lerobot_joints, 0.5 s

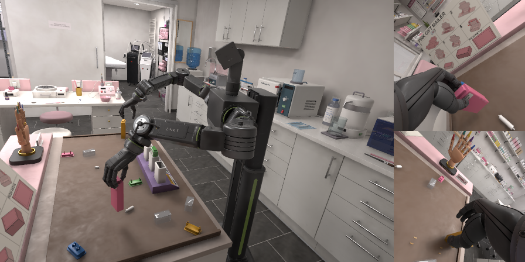R joints 120 58 -123 109 71 -56 53, 558 -268 1015, 0 -5 -100, 100 5 -1, 41, tips 13 13 104, 18 66 105, 4 66 105, -11 67 102, -23 68 92. L joints 118 70 -119 108 63 -69 71, 539 382 1009, 0 0 -100, -88 -47 0, 18, tips 14 -25 104, 18 -55 105, 4 -55 105, -10 -54 103, -23 -52 91. Torso joints 704. Base. Camera 444 1053 1452, -21 -91 -35, -98 18 10
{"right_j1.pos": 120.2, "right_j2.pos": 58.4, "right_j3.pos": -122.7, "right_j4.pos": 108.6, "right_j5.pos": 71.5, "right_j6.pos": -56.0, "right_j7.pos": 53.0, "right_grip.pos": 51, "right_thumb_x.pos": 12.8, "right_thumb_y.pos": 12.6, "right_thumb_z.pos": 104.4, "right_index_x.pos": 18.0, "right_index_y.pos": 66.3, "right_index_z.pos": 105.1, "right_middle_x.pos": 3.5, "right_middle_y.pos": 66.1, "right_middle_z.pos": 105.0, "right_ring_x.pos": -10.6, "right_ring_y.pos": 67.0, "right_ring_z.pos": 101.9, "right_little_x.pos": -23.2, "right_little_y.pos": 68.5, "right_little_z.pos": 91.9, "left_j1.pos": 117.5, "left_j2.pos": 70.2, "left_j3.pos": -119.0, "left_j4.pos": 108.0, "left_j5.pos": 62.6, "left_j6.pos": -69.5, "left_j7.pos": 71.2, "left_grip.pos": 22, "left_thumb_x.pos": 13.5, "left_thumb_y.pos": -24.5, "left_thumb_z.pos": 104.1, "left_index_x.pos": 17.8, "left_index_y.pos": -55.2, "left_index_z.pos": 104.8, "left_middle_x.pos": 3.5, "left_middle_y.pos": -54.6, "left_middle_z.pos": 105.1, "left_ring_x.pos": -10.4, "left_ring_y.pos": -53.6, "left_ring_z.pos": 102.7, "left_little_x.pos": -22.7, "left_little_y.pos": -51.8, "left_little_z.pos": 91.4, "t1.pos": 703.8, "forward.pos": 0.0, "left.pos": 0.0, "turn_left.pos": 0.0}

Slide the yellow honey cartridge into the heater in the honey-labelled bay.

{"right_j1.pos": 114.5, "right_j2.pos": 62.2, "right_j3.pos": -122.2, "right_j4.pos": 94.4, "right_j5.pos": 76.7, "right_j6.pos": -48.3, "right_j7.pos": 40.5, "right_grip.pos": 51, "right_thumb_x.pos": 13.1, "right_thumb_y.pos": 12.1, "right_thumb_z.pos": 104.1, "right_index_x.pos": 18.3, "right_index_y.pos": 66.2, "right_index_z.pos": 105.0, "right_middle_x.pos": 3.6, "right_middle_y.pos": 66.2, "right_middle_z.pos": 105.0, "right_ring_x.pos": -10.6, "right_ring_y.pos": 67.1, "right_ring_z.pos": 102.0, "right_little_x.pos": -23.3, "right_little_y.pos": 68.5, "right_little_z.pos": 91.9, "left_j1.pos": 127.6, "left_j2.pos": 57.5, "left_j3.pos": -120.0, "left_j4.pos": 120.0, "left_j5.pos": 71.0, "left_j6.pos": -78.1, "left_j7.pos": 85.3, "left_grip.pos": 4, "left_thumb_x.pos": 14.1, "left_thumb_y.pos": -44.4, "left_thumb_z.pos": 97.0, "left_index_x.pos": 17.4, "left_index_y.pos": -43.7, "left_index_z.pos": 101.0, "left_middle_x.pos": 3.5, "left_middle_y.pos": -49.6, "left_middle_z.pos": 103.1, "left_ring_x.pos": -10.4, "left_ring_y.pos": -49.6, "left_ring_z.pos": 100.7, "left_little_x.pos": -22.6, "left_little_y.pos": -51.8, "left_little_z.pos": 91.4, "t1.pos": 703.0, "forward.pos": 0.0, "left.pos": -0.2, "turn_left.pos": 0.0}
